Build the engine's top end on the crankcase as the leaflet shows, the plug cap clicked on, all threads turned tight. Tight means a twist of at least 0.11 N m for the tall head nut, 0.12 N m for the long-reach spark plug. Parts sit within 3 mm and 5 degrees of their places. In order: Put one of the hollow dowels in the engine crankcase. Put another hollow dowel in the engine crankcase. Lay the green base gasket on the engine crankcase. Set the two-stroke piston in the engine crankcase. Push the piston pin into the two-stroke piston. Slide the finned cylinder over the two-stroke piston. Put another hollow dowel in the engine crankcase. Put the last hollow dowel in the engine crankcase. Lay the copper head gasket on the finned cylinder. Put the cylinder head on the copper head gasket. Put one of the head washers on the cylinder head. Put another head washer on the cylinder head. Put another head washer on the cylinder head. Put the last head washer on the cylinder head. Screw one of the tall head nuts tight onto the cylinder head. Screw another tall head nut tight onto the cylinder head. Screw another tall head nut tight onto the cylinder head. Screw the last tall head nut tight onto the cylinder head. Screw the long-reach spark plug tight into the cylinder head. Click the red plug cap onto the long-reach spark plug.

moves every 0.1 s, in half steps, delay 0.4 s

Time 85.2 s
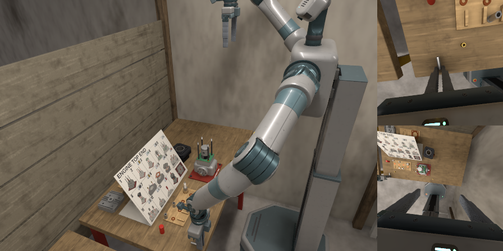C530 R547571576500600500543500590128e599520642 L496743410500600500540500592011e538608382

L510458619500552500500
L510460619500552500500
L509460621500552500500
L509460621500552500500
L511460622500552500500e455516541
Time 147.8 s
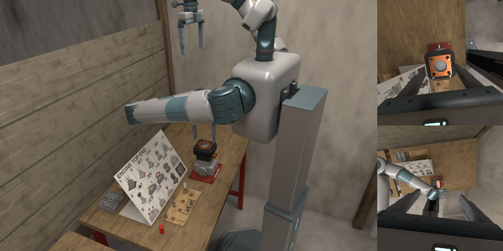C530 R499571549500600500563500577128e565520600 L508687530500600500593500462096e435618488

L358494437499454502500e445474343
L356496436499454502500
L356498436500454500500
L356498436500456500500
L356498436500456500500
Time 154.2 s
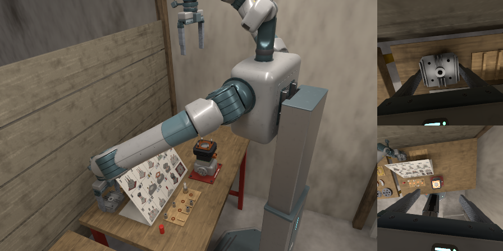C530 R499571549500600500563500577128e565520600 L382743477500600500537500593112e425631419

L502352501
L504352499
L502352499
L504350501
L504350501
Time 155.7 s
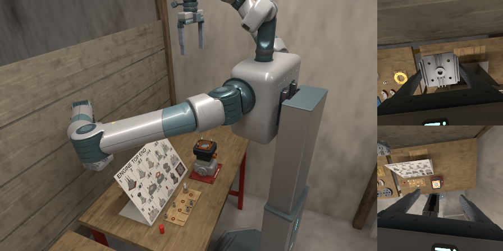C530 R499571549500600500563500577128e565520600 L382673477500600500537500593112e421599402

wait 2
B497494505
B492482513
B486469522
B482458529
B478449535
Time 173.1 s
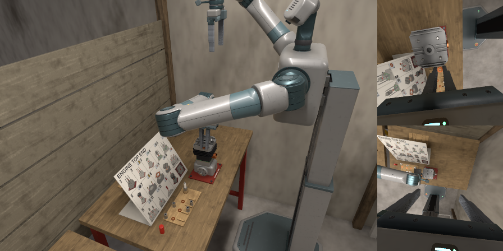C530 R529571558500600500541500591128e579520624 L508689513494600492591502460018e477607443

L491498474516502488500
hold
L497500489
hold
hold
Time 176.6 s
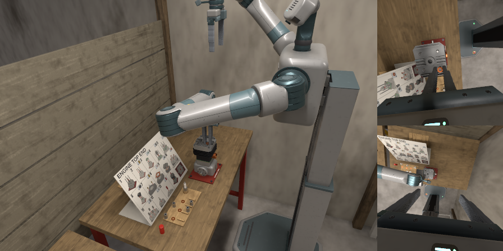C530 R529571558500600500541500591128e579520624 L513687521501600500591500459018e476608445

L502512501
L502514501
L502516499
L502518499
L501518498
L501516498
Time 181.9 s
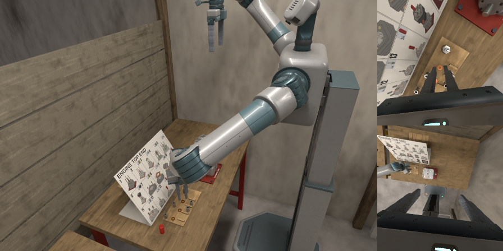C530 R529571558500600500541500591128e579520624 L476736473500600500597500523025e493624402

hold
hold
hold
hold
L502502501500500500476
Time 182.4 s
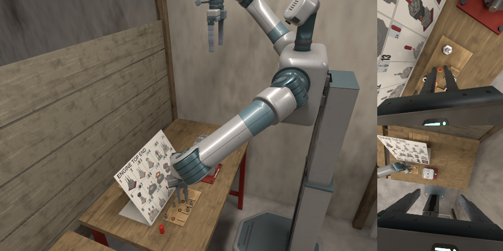C530 R528571558500600500541500591128e579520624 L476742472500600500597500523025e494627404

hold
hold
hold
hold
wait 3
L502482501
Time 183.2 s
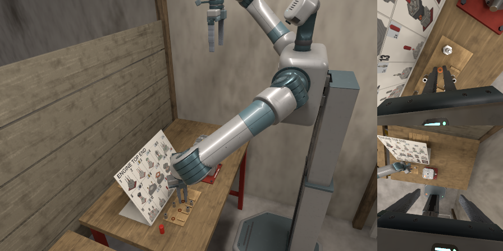C530 R529571558500600500541500591128e579520624 L476743473500600500597500523018e494628404

L502458501
L502422501e493454479
L502394499
L502372499500502500500
L504360501498506499500
L508354508498514499500
L515356519499520498500
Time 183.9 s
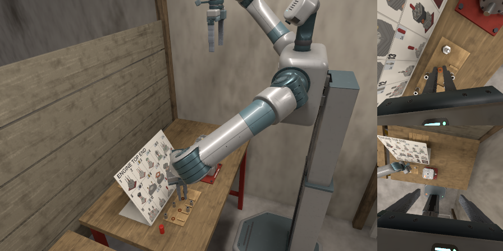C530 R528571558500600500541500591128e579520624 L476736473500600501597500523018e493625403

L528362535501526498500e485436502
L541372553501528498500
L554390573500528500500
L566410589498528499500
L576434605498528499500
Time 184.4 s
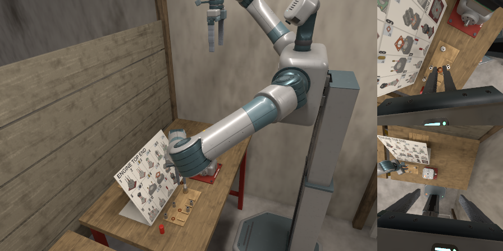C530 R529571558500600500541500591128e579520624 L477709474500600500599500516018e493612396

L582452613498528499500
L587466618500528500500e451502628
L589472621500530500500e455504637
L589476621500530500500e460502642
L589478621502530501500e469506647
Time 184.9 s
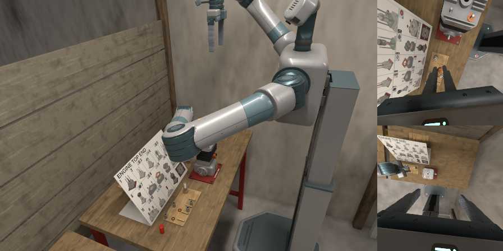C530 R529571558500600500541500591128e579520624 L488690490500600500600500497018e487605405

L588478623502528501500e475500653
L587480620502528501500
L584490615501526498500
L577504603501526498500
L557522576500522500500
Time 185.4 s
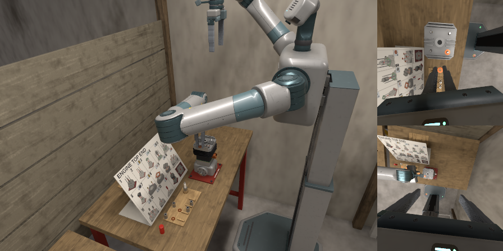C530 R529571558500600500541500591128e579520624 L504684513500600500597500478018e478605431

L535536545500516500500
L517532521
hold
L504510501
hold
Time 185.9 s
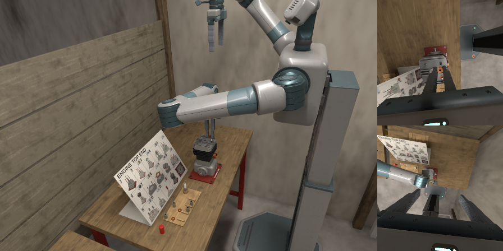C530 R529571558500600500541500591128e579520624 L518684533500600500592500462018e476607458

hold
hold
hold
hold
hold
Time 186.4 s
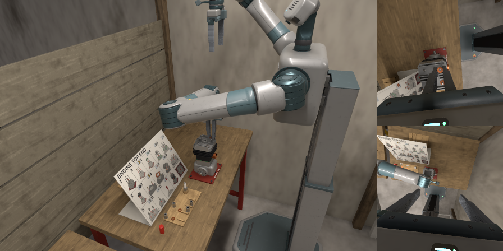C530 R529571558500600500541500591128e579520624 L519687535500600500591500459018e477610462

L501502496
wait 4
L502504499
L502506499
L502510499
L502514499
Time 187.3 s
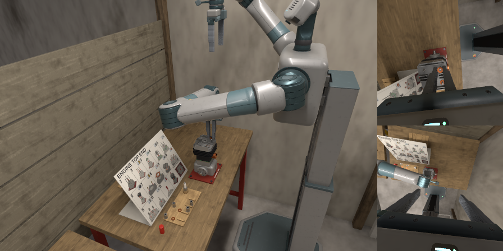C530 R529571558500600500541500591128e579520624 L519688534500600500591500459018e477610462

L502516499
L502518501
L502518499
L502518499
hold
hold
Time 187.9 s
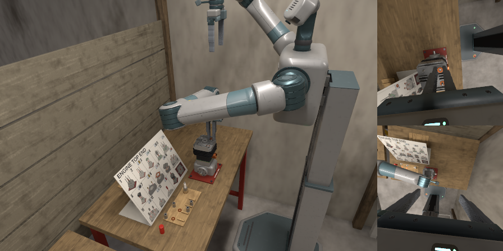C530 R529571558500600500541500591128e579520624 L519689534500600500591500459018e477611461

hold
hold
hold
L500502500500500500510
L500502500502500501507
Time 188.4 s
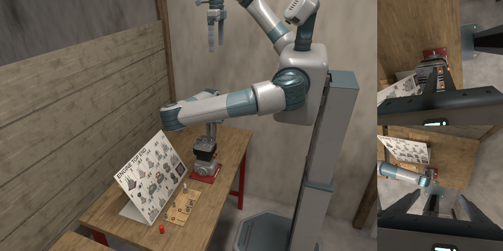C530 R529571558500600500541500591128e579520624 L519692534500600500591500459018e478613462

hold
hold
L502502499500500500500
hold
hold
L501480498
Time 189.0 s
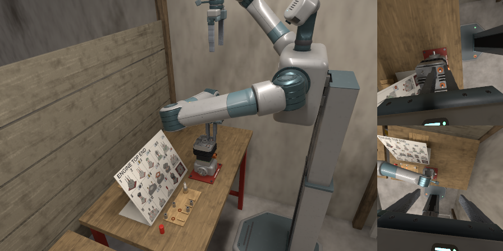C530 R529571558500600500541500591128e579520624 L519692534500600500591500459025e478613461

L499458496500496500500
L489430480500488500500
L477420458500478500500e487442451
L458444428500470500500
L443482401500464500500
L431520383500462500500
L427540377500462500500
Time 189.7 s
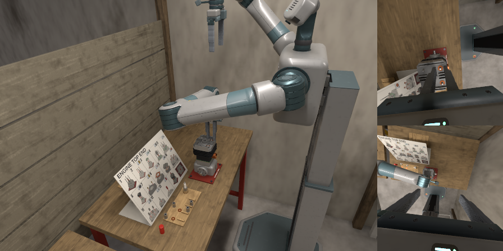C530 R529571558500600500541500591128e579520624 L518687534500600500592500461025e477610460

L425550375500462500500e527510346
L425552375500462500500
L425552375499462502500
L425552375498462501500
L423552374499462502500
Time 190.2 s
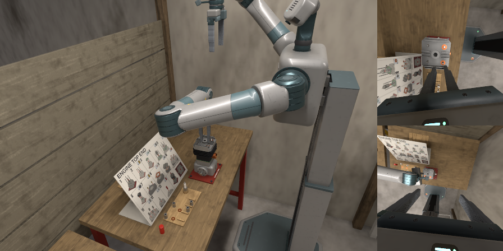C530 R529571558500600500541500591128e579520624 L508683517500600501598500482025e477606438

L423554374500460500500
L425558375500460500500e556498391
L426564379500462500500
L430576387499462502500
L438592395499462502500
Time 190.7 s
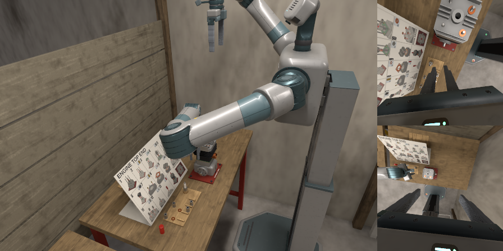C530 R529571558500600500541500591128e579520624 L493693493500600500600500507025e485608410

L448610411499462502500
L457624425499462502500
L468632445499462502500
L479632463499464502500e503554519
L489614480499474502500
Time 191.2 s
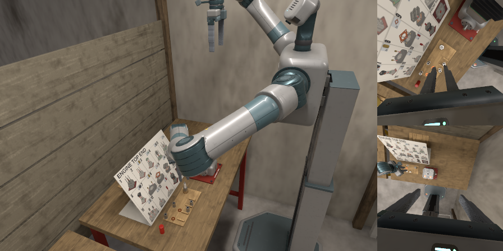C530 R529571558500600500541500591128e579520624 L479706470501600501594499533025e495609392

L496588491499482502500
L501554496
L502528499
hold
hold
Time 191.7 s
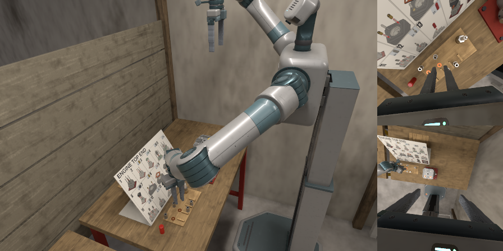C530 R528571558500600500541500591128e579520624 L473730459501600500584499555025e498618391

hold
hold
hold
hold
L501498502
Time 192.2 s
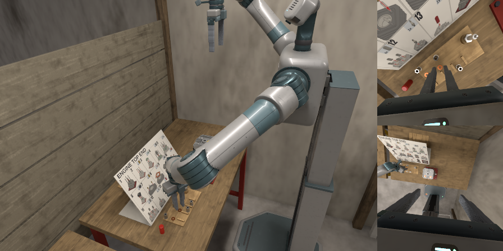C530 R529571558500600500541500591128e579520624 L473737459500600500581500558025e498621393

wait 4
L502516501
L502528499
L502538499
L501536498
L502526499
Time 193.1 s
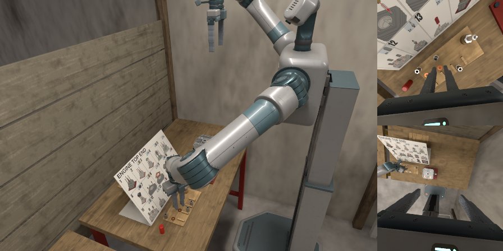C530 R529571558500600500541500591128e579520624 L472736459500600500581500558025e498621393

L502514501500500500500
hold
hold
hold
L502502499500500500476
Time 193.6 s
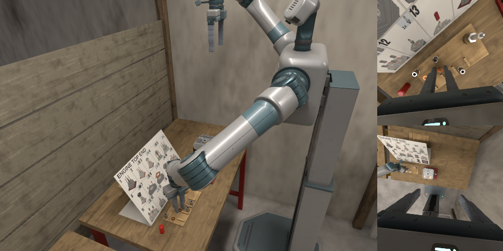C530 R528571558500600500541500591128e579520624 L472742459500600500581500558025e498624395

hold
hold
hold
hold
hold
L502482501
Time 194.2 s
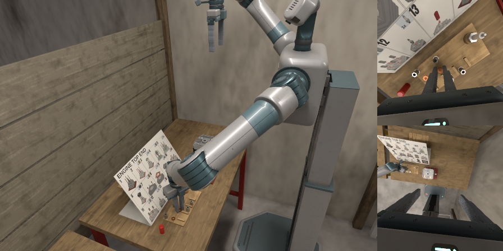C530 R529571558500600500541500591128e579520624 L472743459500600500581500558018e498625395

L502458501
L500422500
L502392501
L502370501500504500500e505434462
L505358504500510500500e504428464
L507354510498520499500
L512354522498528499500
L522362541498536499500
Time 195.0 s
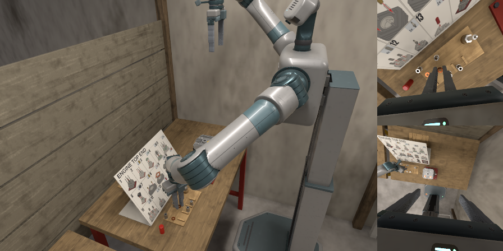C530 R528571558500600500541500591128e579520624 L472736459500600500581500558017e499620392

L530372563501540498500
L540394586499540498500
L547414607498540499500e447476570
L553438621498540499500
L557454630500542500500
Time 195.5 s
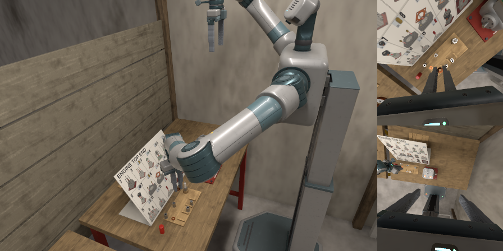C530 R529571558500600500541500591128e579520624 L473706462499600500588501547017e499608386

L559468635500542500500
L561476638500542500500
L563480638500540500500e446506641
L563482638500540500500e452504647
L561482638502540499500e462502649
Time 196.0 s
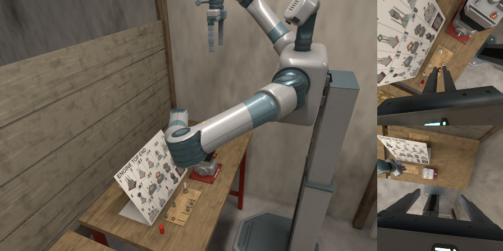C530 R528571558500600500541500591128e579520624 L481689481500600500598500522017e490604399

L560482640502540499500e468498649
L560480640502540501500
L561482638502540501500
L559492631500540500500
L554506619500538500500
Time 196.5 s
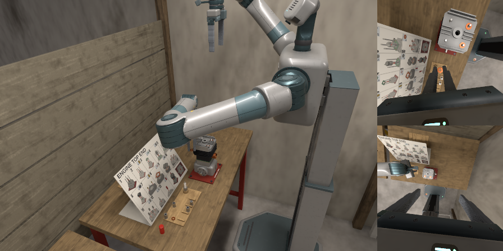C530 R529571558500600500541500591128e579520624 L492685508500600500600500494017e479605426

L540524588500530500500
L525536553502522501500
L512534522
hold
hold
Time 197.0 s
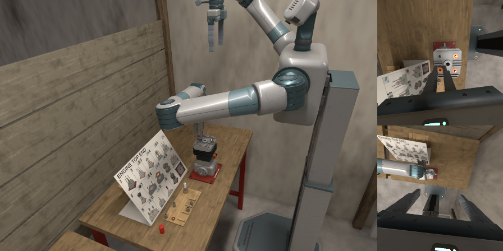C530 R529571558500600500541500591128e579520624 L503682534500600500595500468017e476605454

L502504501500502500500
hold
hold
hold
hold
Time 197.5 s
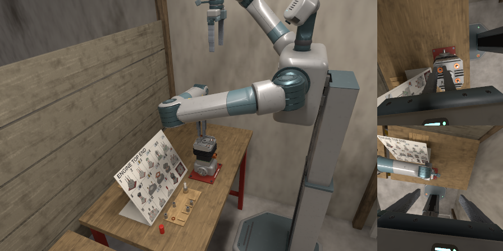C530 R529571558500600500541500591128e579520624 L506687541500600500591500459017e477608462

hold
hold
L501500496
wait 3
L502502499
hold
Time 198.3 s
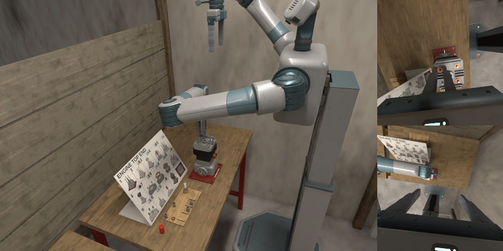C530 R529571558500600500541500591128e579520624 L506687541500600500591500459017e477608462

hold
L502504499
L504508501
L504512501
L502514501
L502516499
L502518499
L502518499
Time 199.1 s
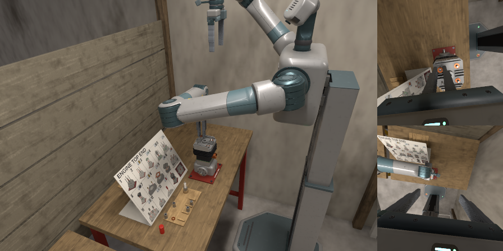C530 R529571558500600500541500591128e579520624 L506688540500600500591500459017e477609462

L502516499
L501512498
hold
hold
L501504498500500500510
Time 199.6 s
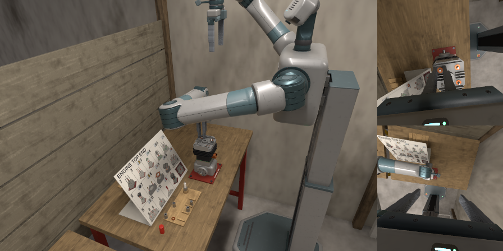C530 R529571558500600500541500591128e579520624 L506691541500600500591500459017e477610462

L502502499500500500507
hold
L502502499
hold
R502500499
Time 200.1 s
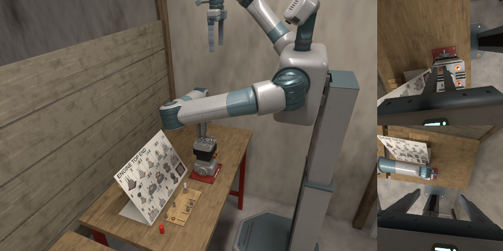C530 R529571558500600500541500591128e579520624 L506692541500600500591500459022e477611462

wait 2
L502480499
L501458496500504500500
L491428479500514500500
L481418455500526500500
L468442420500536500500e489448414
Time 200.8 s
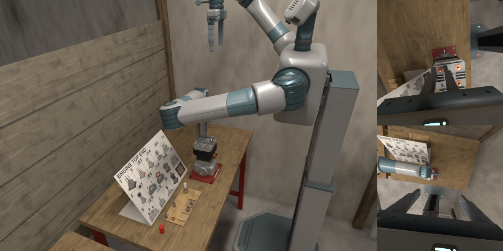C530 R529571558500600500541500591128e579520624 L506692541500600500591500459024e477611462

L456478392500540500500e495466384
L447512373500542500500e504484362
L442532365500544500500e512496354
L443542363500544500500e521502352
L443546363500544500500e529502354
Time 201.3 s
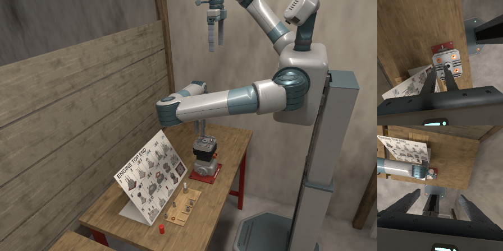C530 R529571558500600500541500591128e579520624 L503680533500600500585500447024e476604456

L443546363499544502500
L444548361498544501500
L442548361498544501500
L441548363498544499500
L441546363500544500500
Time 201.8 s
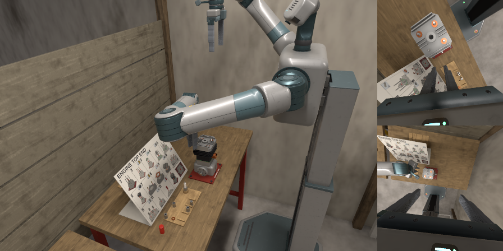C530 R528571558500600500541500591128e579520624 L491686508500600501566500425024e478602428

L441548363500544500500e557496394
L443550363499544502500e556494404
L444556368499546502500e553496417
L447570373499546502500e546502434
L450586384499546502500
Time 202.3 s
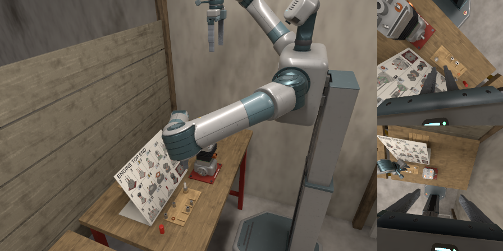C530 R528571558500600500541500591128e579520624 L480695482501600500542500409024e487602403

L458604399499544502500
L465620417499544502500
L476630439499542502500
L485632458498540501500
L492614477499532502500
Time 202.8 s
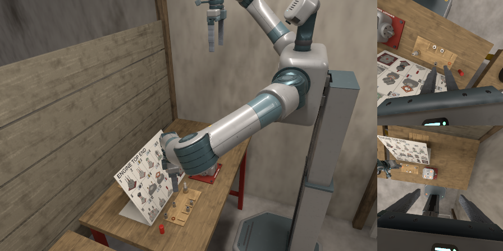C530 R528571558500600500541500591128e579520624 L469708457500600501513501401024e497602387

L496588491499522502500
L499554496
hold
L502512499
hold
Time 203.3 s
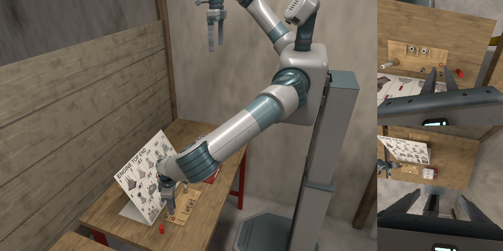C530 R528571558500600500541500591128e579520624 L465731447501600500487500401024e498611388

hold
hold
hold
hold
hold
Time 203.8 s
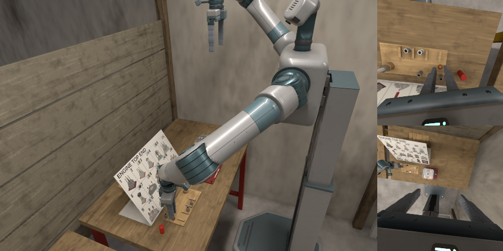C530 R528571558500600500541500591128e579520624 L465737446500600500484500401024e498614390

L501500502
hold
hold
L502514501
L504526499
L504536499
L504534499
L502526499
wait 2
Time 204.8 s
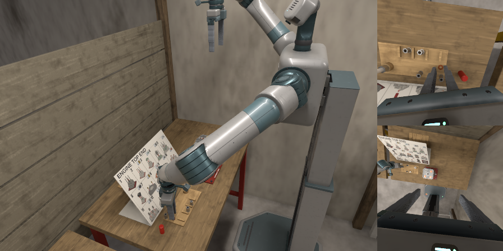C530 R528571558500600500541500591128e579520624 L465739447500600500484500401024e497615391

hold
hold
L502500499500500500476
hold
hold
